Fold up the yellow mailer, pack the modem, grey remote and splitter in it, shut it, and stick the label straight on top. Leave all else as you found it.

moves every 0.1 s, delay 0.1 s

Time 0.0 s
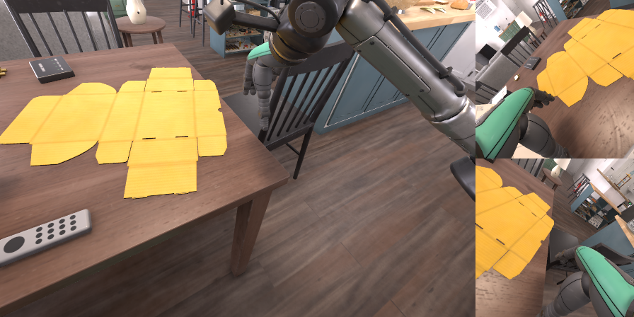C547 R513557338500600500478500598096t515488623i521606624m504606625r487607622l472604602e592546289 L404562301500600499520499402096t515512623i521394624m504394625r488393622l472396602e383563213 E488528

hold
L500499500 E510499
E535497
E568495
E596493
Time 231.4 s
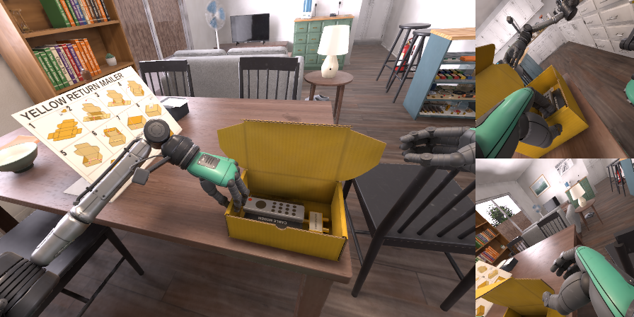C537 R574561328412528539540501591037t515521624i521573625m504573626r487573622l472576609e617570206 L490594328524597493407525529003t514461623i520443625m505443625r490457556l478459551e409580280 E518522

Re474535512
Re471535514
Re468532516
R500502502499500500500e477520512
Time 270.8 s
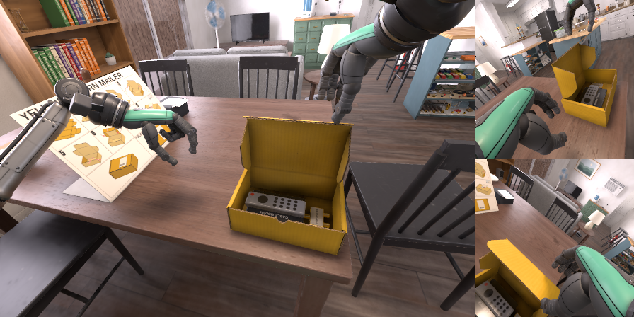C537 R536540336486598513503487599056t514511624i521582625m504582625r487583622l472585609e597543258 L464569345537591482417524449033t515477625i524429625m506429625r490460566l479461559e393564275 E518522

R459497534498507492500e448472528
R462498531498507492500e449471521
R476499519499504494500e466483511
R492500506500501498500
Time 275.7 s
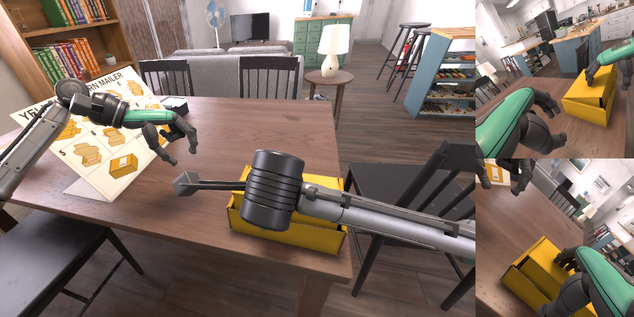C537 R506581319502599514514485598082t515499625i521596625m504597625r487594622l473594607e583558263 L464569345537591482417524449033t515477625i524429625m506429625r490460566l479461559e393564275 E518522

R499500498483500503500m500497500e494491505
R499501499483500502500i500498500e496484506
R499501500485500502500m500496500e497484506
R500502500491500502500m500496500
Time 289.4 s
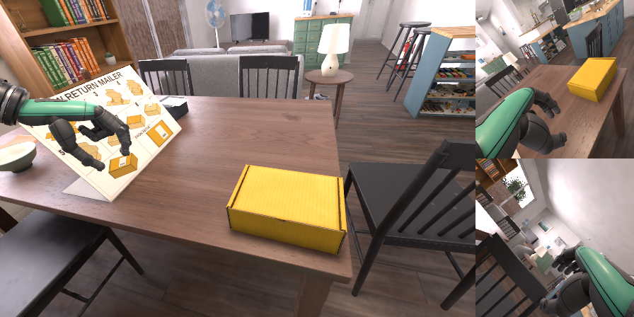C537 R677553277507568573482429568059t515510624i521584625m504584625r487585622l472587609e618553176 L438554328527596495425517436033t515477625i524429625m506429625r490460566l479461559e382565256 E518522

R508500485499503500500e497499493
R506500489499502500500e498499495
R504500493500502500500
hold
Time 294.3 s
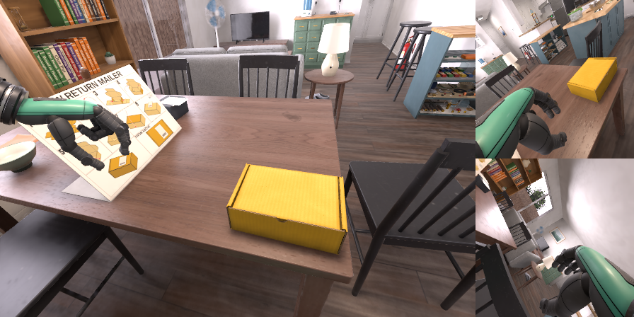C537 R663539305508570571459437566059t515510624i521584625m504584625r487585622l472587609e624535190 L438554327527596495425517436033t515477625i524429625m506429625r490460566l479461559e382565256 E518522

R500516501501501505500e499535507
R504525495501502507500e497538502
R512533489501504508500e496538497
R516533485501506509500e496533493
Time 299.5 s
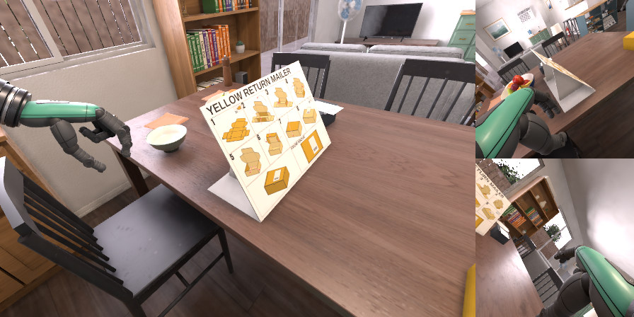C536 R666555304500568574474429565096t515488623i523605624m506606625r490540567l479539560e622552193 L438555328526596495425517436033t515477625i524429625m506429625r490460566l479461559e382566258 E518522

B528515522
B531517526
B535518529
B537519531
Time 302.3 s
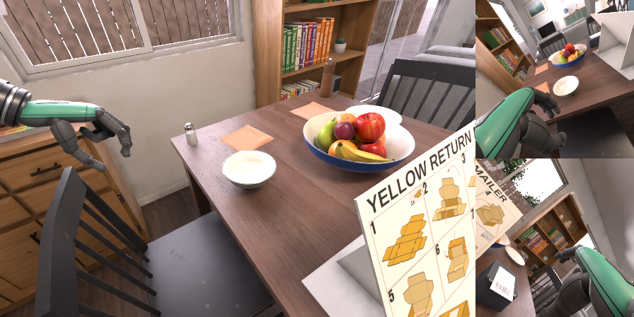C537 R666555304500568573474429566096t515488623i523605624m506606625r490540567l479539560e623551190 L438555328527596495425517436033t515477625i524429625m506429625r490460566l479461559e383566256 E518522

E499499
E484499
E456498
E422496
E394495
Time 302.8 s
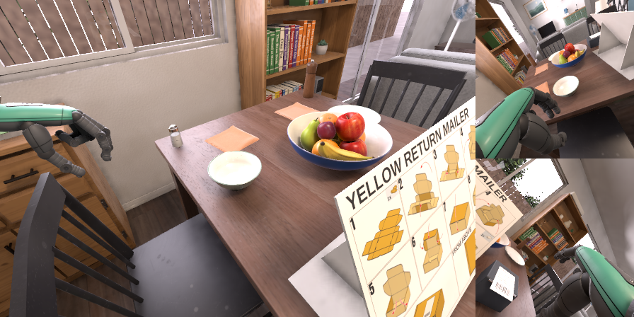C537 R657555320493568573467429563096t515488623i523605624m506606625r490540567l479539560e625551202 L428555321527596497432517429033t515477625i524429625m506429625r490460566l479461559e380566244 E512522

E380494
E383495
E405496
E439497
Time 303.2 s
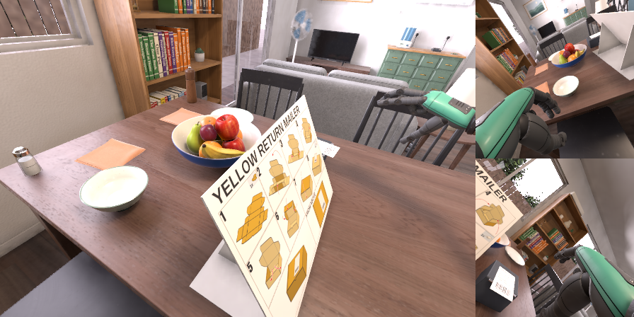C535 R596555380460568561442429541096t515488623i523605624m506606625r490540567l479539560e622552262 L392556276525596510472517406033t515477625i524429625m506429625r490460566l479461559e384566186 E484520

hold
hold
hold
hold
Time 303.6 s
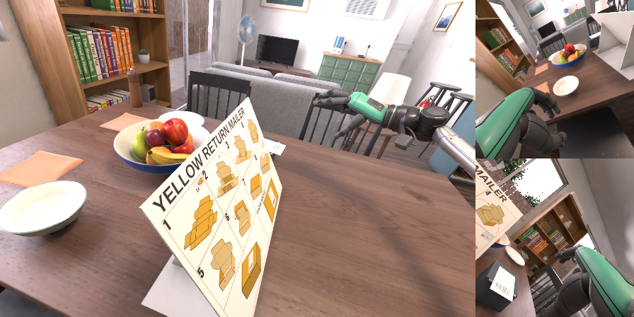C534 R572556393451568555437429532096t515488623i523605624m506606625r490540567l479539560e615552279 L385556260523596514486517402033t515477625i524429625m506429625r490460566l479461559e391567170 E475520

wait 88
R497506501t500504501i500497501m500498500
R493513503t500512501i500490501m500493500e493515504
R491516504t500517501i500485501m500488500
R492516504500499500500t500514501i500488500m500487500
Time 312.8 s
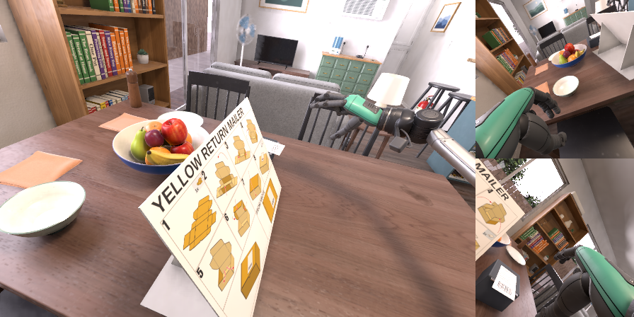C534 R570559394451568555437429532094t515493624i523601625m506603625r490540567l479539560e613555280 L385556259523596514486517402033t515477625i524429625m506429625r490460566l479461559e391567169 E475520

R492516503t500513500i500489500m500488500
R492515503t500513500i500488500m500488500
R492516503t500511500i500488500m500488500
R492516503t500510500i500489500m500488500
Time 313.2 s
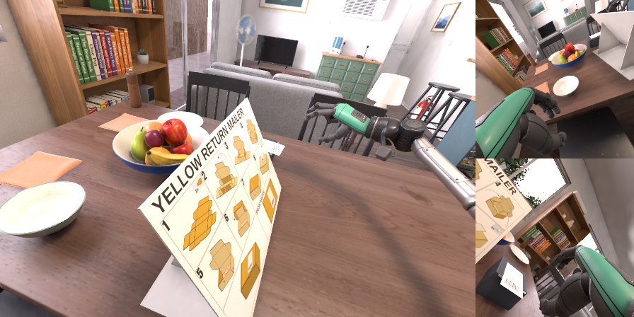C534 R566566395451568554436429531059t515511624i523584626m506587625r490540567l479539560e610560282 L385556259523596514486517402033t515477625i524429625m506429625r490460566l479461559e391567169 E475520

R492516503500499501500t500508500i500495500m500488500
R492515503t500502500i500495500m500495500
R491515503t500502500i500496500m500495500
R492515503t500502500i500498500m500498500r500500499
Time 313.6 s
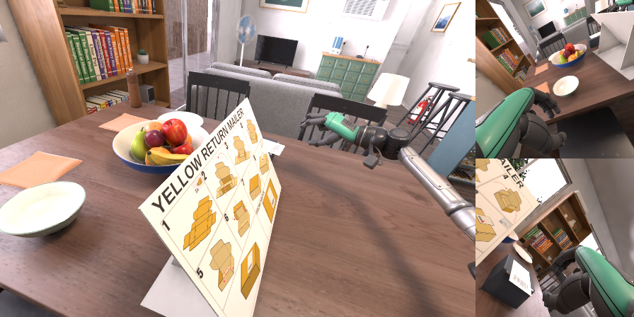C534 R562573396450568554437429530037t515521624i523574626m506573625r490540567l479539560e607565283 L385556259523596514486517402033t515477625i524429625m506429625r490460566l479461559e391567169 E475520

R492516503t501516496i500492498m500492497r500500498l500500498
R492515503t500502500i500498500m500499500r500500499l501500500
R495509502t501512497i499493498m500494498r500501498l500500499
Rt499493502i500503501m500503502r500501501l500500501
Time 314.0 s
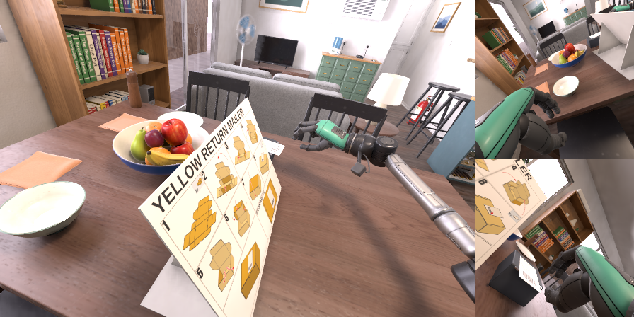C534 R559580398450568554437429530022t516530623i523567625m506568624r490540565l479539559e604568284 L385556259523596514486517402033t515477625i524429625m506429625r490460566l479461559e391567169 E475520

Rr500500501
R501499500500499500500r500500501
Rm500501500
hold
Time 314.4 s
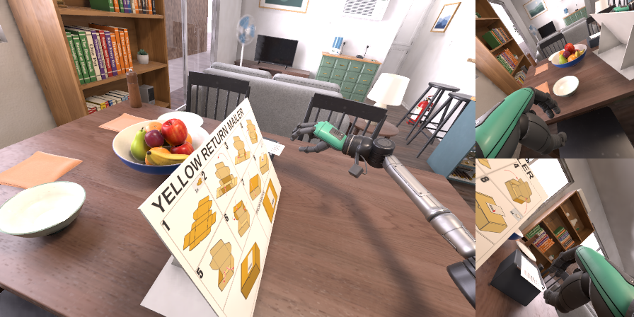C534 R558580398449568553437429530031t515524625i523570625m506570625r490540566l478539559e603569285 L385556259523596514486517402033t515477625i524429625m506429625r490460566l479461559e391567169 E475520

R499501500
R495507502
R490514505
R488517506e492506505
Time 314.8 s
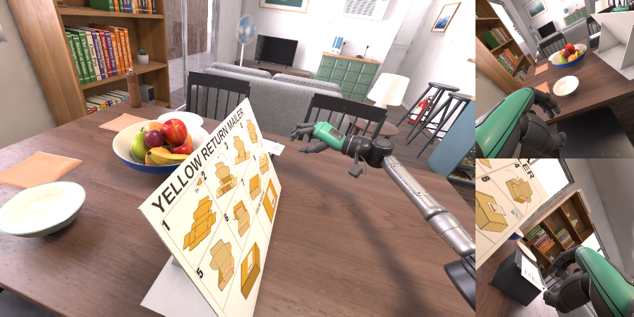C534 R558582399449568553436429530032t515523625i523570626m506570625r490540566l478539560e602569286 L385556259523596514486517402033t515477625i524429625m506429625r490460566l479461559e391567169 E475520

R488516506e492505505
R488515506
R487513506
R487509505
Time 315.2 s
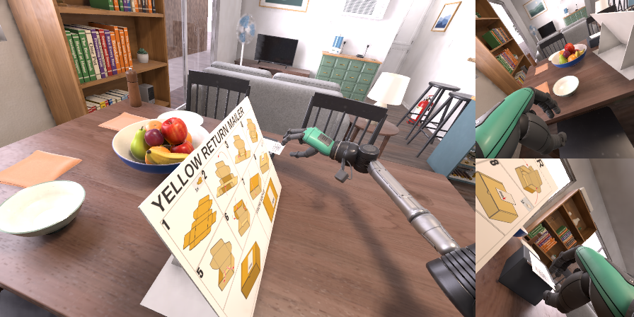C534 R553588401449568553437429530032t515523625i523570626m506570625r490540566l478539560e598572288 L385556259523596514486517402033t515477625i524429625m506429625r490460566l479461559e391566169 E475520

R488503505
R489500506
R489500505t500504500i500497500m500497500
R493498503t500507500i500495500m500495500
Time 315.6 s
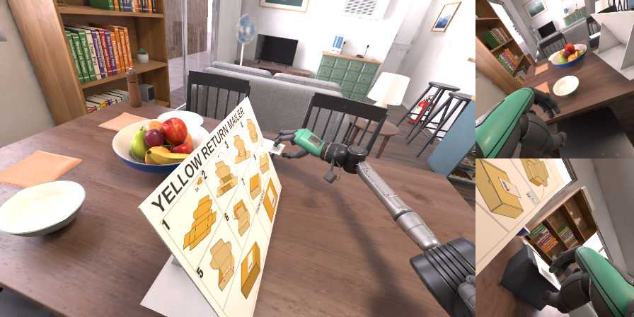C534 R547591403449568553436429530032t515523625i523570626m506570625r490540566l478539560e594573290 L385556259523596514486517402033t515477625i524429625m506429625r490460566l479461559e391566169 E475520

R499496501i500495500
R501495500t500506500i500494500m500495500
R500495499t500505500i500494500m500495500
R500495500t500505500i500494500m500495500
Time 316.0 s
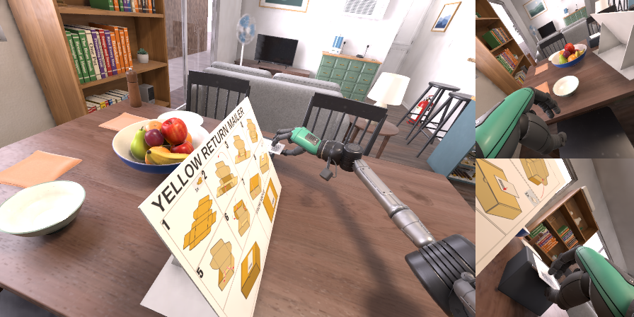C534 R545590404449568553436429530019t515530625i523564626m506565625r490540566l478539560e593573291 L385556259523596514486517402033t515477625i524429625m506429625r490460566l479461559e391566169 E475520

R500495500t500505500i500494500m500495500
Rt500505500i500494500m500495500
R500497499t500506500i500494500m500495500
R501498499t500506500i500494500m500495500
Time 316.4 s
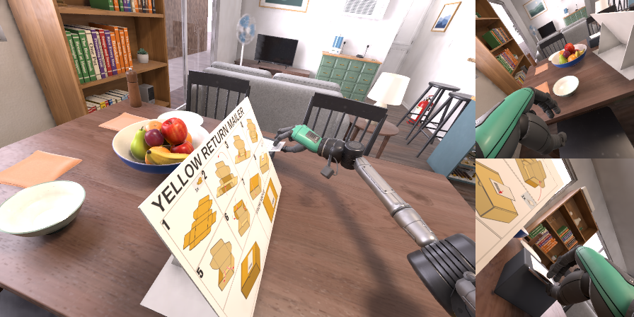C534 R545588404449568553436429530008t515535625i523558626m506559625r490540566l478539560e593572291 L385556259523596514486517402033t515477625i524429625m506429625r490460566l479461559e391567169 E475520

R501498500t500505500m500495500
R501498500m500497500
R501498500t501512496i498492497m500497498r500500499l501500499
Rt502521491i497488495m499493495r500500497l501500497
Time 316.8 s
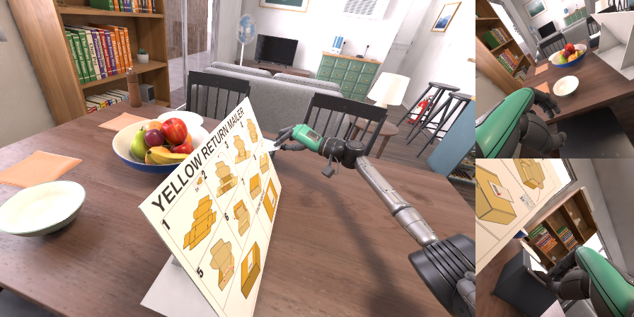C534 R545587404449568553436429530000t515539626i524554627m506553626r490540566l478539560e594572291 L385556259523596514486517402033t515477625i524429625m506429625r490460566l479461559e391567169 E475520

Rt503527487i496485493m499490493
Rr500500497l501500497
R501499499r500500497l501500498
Rt503523489i496484493l500500498
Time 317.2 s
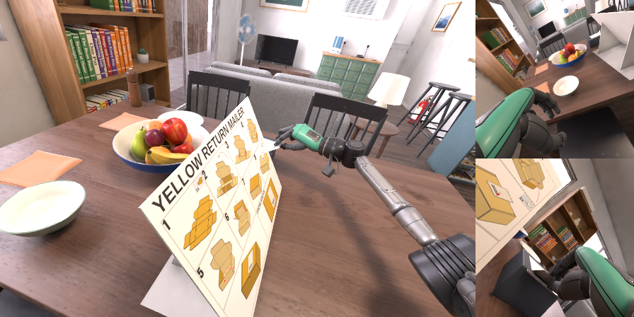C534 R545587404449568553437429530000t515543624i524554626m506553624r490540563l479539557e594572291 L385556259523596514486517402033t515477625i524429625m506429625r490460566l479461559e391566169 E475520

Rm499490495r500500497l500500498
R502498499l500500498
R505494498r500501497l500501498
R509490496
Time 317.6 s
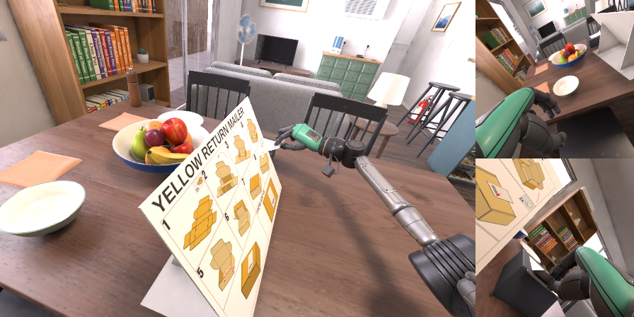C534 R545587404449568553437429530000t515543624i521554626m506553624r490540560l479539554e594572291 L385556259523596514486517402033t515477625i524429625m506429625r490460566l479461559e392566169 E475520

R511487495
R511486494t503522490r500501498l500501498
R512483493
R515480492
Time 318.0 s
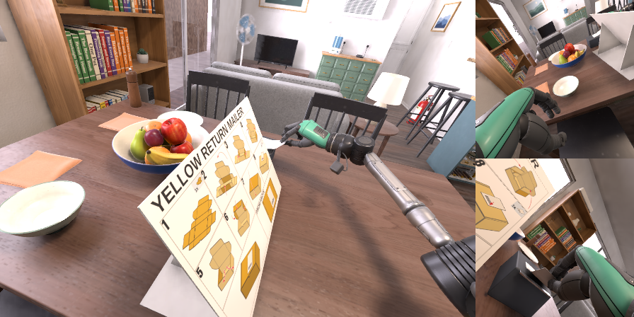C534 R549582402449568553436429530000t515544624i521553626m506553624r490541557l478541552e598570289 L385556259523596514486517402033t515477625i524429625m506429625r490460566l479461559e391566169 E475520

R520472490r499502499l500501500e519483491
R523464486
R524464477
R522469470
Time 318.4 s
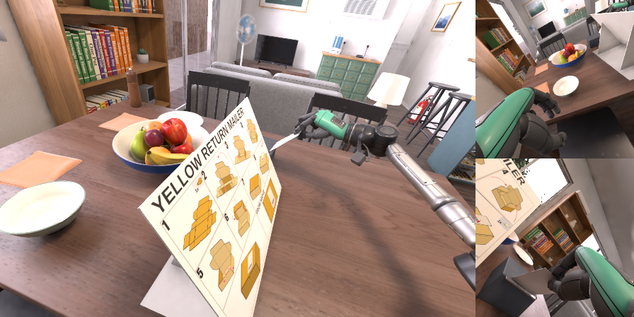C534 R558570398449568554437429530000t515543624i521553626m506553624r490543556l478542551e606564285 L385556259523596514486517402033t515477625i524429625m506429625r490460566l479461559e391567169 E475520

R519471467e523491471
R518473465e516502472
R520475464e512508472
R520476465
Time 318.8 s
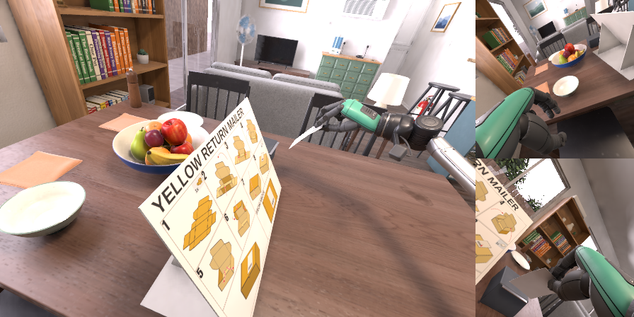C534 R567558384449568554437429530000t515543624i521553626m506553624r490543556l478542551e616560273 L385556259523596514486517402033t515477625i524429625m506429625r490460566l479461559e391567169 E475520

R515484477t502522490m499489494
hold
hold
hold
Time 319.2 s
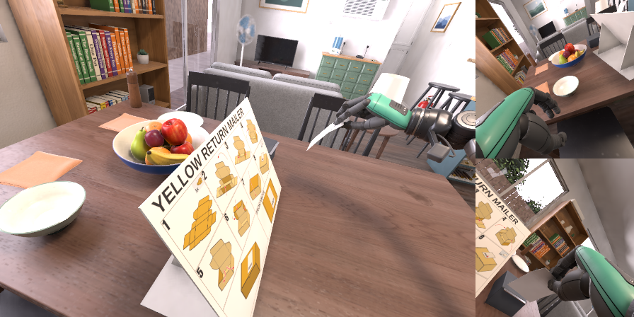C534 R573551374449568554437429530000t514543624i521553626m506553624r490543556l478542551e618563266 L385556259523596514486517402033t515477625i524429625m506429625r490460566l479461559e391567169 E475520

hold
B494499494
B482497484
B469495472
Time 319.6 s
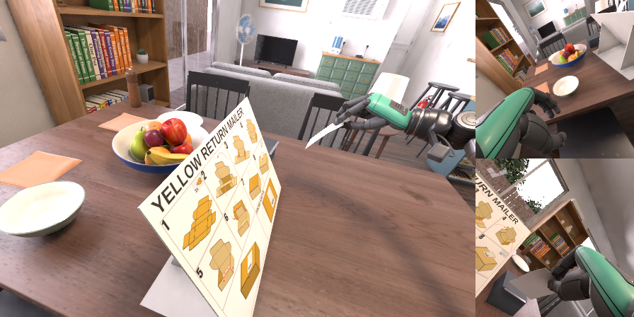C534 R573551374449568553436429530000t514543624i521553626m506553624r490543556l478542551e619563265 L385556259524596514486517402033t515477625i524429625m506429625r490460566l479461559e392566169 E475520

B457493461
Rt501521490 B448492452
B442492447
B439492444
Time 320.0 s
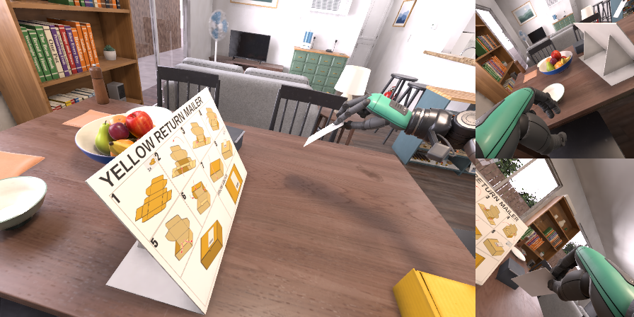C534 R573551374449568553437429530000t514543624i521553626m506553624r490543556l478542551e622563261 L385556259524596514486517402033t515477625i524429625m506429625r490460566l479461559e393566169 E475520

B439493444
B443493447
B450493454
R498500501500500499500 B459494462
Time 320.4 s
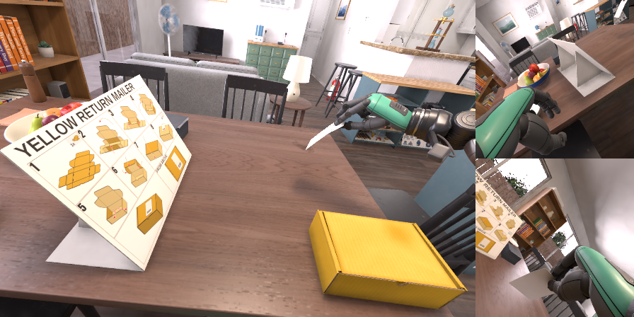C534 R573551375449567554437428530000t514543624i521553626m506553624r490543556l478542551e618563267 L385556259523596514486517402033t515477625i524429625m506429625r490460566l479461559e391567170 E475520

B471495472
B484497484
B494498492
B495495488
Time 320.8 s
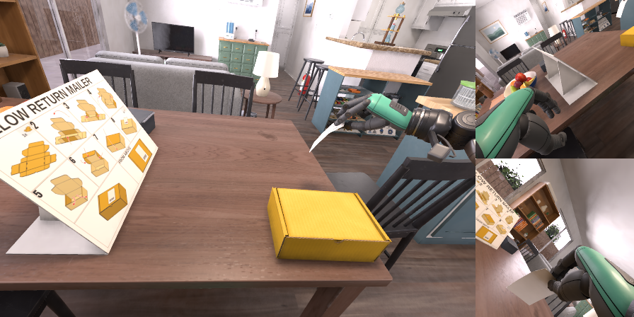C534 R573551375449567554437429530000t514543624i521553626m506553624r490543556l478542551e617563267 L385556260523596514486517402033t515477625i524429625m506429625r490460566l479461559e391567170 E475520

B490488475
B483481460
B478476448
B473472438
